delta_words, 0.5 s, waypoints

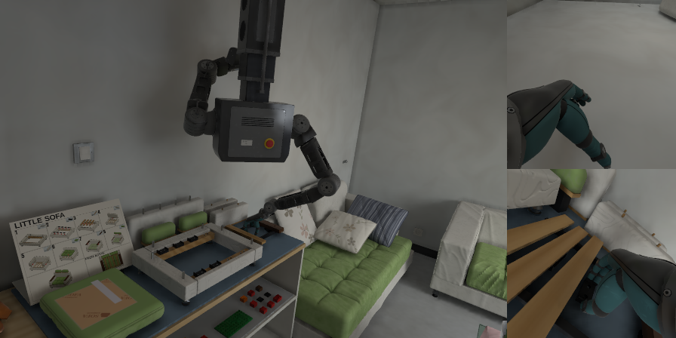R 61 836 1751, 0 100 -1, -85 0 53, 40, tips 15 21 124, 23 76 125, 7 76 125, -10 40 61. L -21 -47 2061, -69 54 48, -40 27 -87, 96, tips 15 12 123, 21 -106 124, 4 -106 125, -13 -107 122. Base. Camera 864, 2 25 97, 100 -9 0

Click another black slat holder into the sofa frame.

R up 8 cw 1 close 14t502526492i499486497m499486496r500501495 L right 0 tipnear 1 tipright 1 B500500500
